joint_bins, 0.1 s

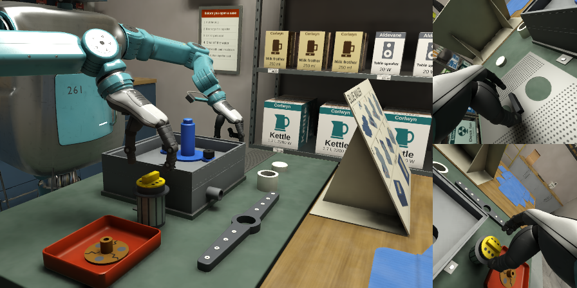R joints 92 53 -86 121 -129 77 -109, 515 -201 131, 0 0 -100, 100 1 0, 68, tips 15 5 124, 23 88 126, 6 88 125. L joints 71 74 -84 130 36 -61 67, 447 290 43, 0 0 -100, -100 4 0, 43, tips 16 -7 125, 15 -86 125, 6 -44 74. Torso joints 270. Base. Camera 932 -725 348, -45 85 -26, 88 47 3

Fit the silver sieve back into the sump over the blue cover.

128 128 128 128 128 128 128 180 128 128 128 128 128 128 128 128 128 125 127 127 126 124 130 129 114 128 128 128 128 128 128 128 128 128 128 128 128 128
